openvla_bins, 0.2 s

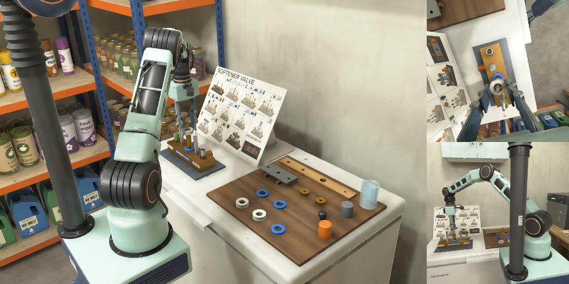R -96 -55 1493, 7 89 46, -81 32 -50, 39. Base. Camera 784, -7 -88 -46

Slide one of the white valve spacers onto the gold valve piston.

129 136 133 128 128 128 55 128 128 128
